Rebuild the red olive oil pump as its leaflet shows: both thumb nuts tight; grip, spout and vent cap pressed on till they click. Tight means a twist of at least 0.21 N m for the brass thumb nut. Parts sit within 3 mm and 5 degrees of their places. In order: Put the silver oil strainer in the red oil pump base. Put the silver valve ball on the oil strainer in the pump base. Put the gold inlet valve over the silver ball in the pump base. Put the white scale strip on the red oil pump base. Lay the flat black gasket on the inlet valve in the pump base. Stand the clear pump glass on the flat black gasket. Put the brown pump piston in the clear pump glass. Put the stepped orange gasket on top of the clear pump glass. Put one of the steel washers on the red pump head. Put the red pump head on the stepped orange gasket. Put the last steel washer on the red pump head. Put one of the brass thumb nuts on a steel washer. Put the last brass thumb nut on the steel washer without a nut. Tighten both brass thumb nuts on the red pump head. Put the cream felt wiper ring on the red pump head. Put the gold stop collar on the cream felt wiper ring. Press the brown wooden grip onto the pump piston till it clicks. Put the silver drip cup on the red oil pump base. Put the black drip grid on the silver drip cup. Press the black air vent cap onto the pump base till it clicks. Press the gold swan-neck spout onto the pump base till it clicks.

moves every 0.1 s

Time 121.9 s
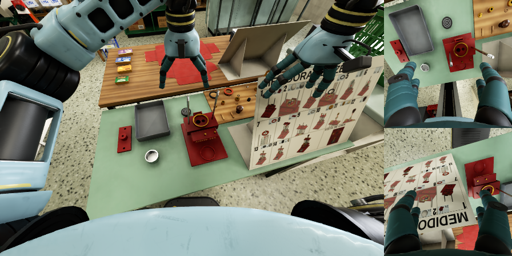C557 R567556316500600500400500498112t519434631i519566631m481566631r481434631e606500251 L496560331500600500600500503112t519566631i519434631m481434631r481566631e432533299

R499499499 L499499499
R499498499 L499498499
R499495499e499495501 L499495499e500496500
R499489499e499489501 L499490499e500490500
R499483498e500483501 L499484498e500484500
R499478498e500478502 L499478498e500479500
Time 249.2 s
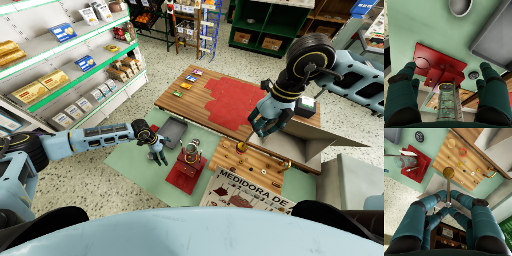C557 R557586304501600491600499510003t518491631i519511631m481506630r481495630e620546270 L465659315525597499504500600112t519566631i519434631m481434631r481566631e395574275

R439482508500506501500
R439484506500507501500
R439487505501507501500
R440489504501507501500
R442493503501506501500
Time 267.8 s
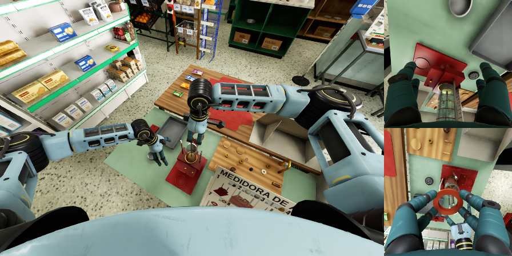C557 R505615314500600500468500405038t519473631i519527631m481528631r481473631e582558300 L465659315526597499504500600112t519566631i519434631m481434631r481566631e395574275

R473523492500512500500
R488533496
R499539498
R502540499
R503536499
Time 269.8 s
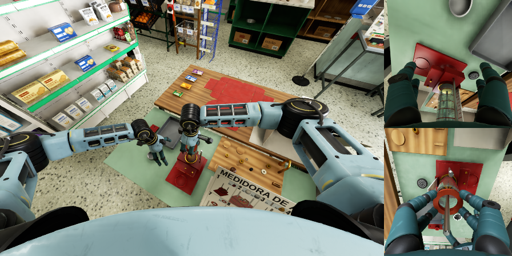C557 R500637313500600500461500408038t519473631i519527631m481528631r481473631e575568300 L465659315526597499503500600112t519566631i519434631m481434631r481566631e395574275

R503507499
R503509499
R502509499
Ri501488497m501488497r501512497
hold
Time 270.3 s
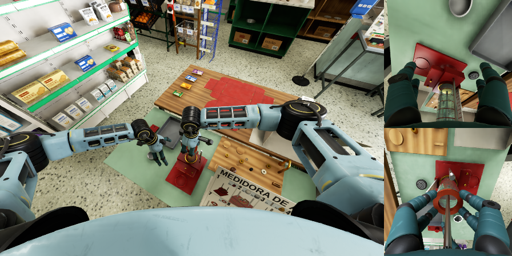C557 R501640313500600500461500408038t519473631i519527631m481528631r481473631e575570300 L465659315526597499503500600112t519566631i519434631m481434631r481566631e395574275

R501500499
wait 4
R500501499
R500502499
R500504499
R500504499
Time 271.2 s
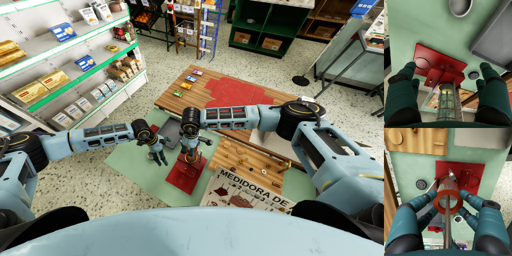C557 R501641313500600500461500408038t519473631i519527631m481528631r481473631e574570299 L465659315526597499503500600112t519566631i519434631m481434631r481566631e395574275

hold
Rt499507499i501488497m501488497r501512497
Ri501488497m501488497r501512497
Ri501488497m501488497r501512497
Ri501488497m501488497r501512497
Ri501489497m501488497r501512497
Ri501489497m501488497r501512497
Ri501489497m501488496r501512496
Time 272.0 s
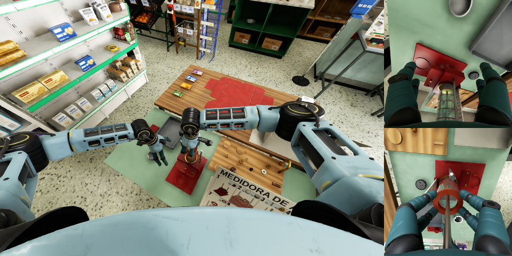C557 R501642313500600500461500408038t518473631i519527631m481528631r481473631e574570299 L465659315526597499503500600112t519566631i519434631m481434631r481566631e395574275

Ri501489498m501488497r501512497
Ri501489497m501488497r501512497
Ri501489497m501488497r501512497
Rt500505499i501491498m501491498r501509498
Rt500502500i500497500m500497500r500503500
Rt500499500i500501500m500501500r500499500
Rt500497500i500503500m500503500r500497500
Rt500495500i500505500m500505500r500495500
